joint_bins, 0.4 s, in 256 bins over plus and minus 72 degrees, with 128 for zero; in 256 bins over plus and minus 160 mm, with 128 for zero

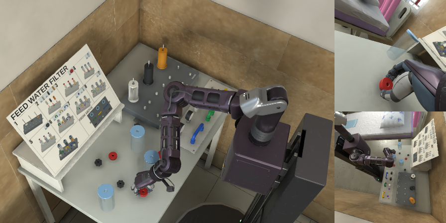R joints 74 11 -119 112 22 -68 98, 386 89 23, 1 0 -100, 88 47 1, 29, tips 13 16 104, 20 57 105, 6 57 105, -8 34 53, -17 33 48. Torso joints 681. Base. Camera 164 738 1475, 14 -58 -80, -94 -33 7

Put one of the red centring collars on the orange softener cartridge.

151 136 134 149 148 122 130 43 128 130 128 128 126 128 127 127 128 128 128 126 128 128 127 128 128 128 128
